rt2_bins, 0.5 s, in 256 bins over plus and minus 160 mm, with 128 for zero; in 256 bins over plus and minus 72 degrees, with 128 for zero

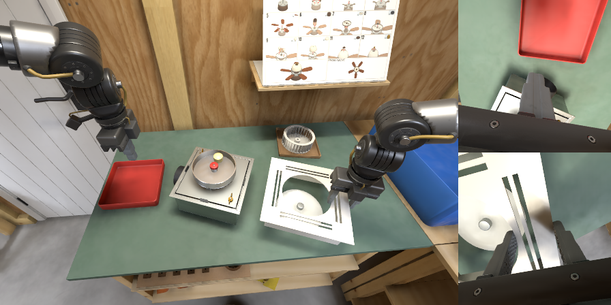R 441 -328 105, 0 0 -100, -27 -96 0, 49. L 520 273 217, 0 0 -100, 100 -1 0, 0. Base. Head 0 47. Camera 130 0 648, 68 0 -73, 0 -100 0

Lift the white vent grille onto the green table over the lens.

0 128 128 102 128 128 128 164 128 128 128 128 128 128 254 128 128 128 128 128
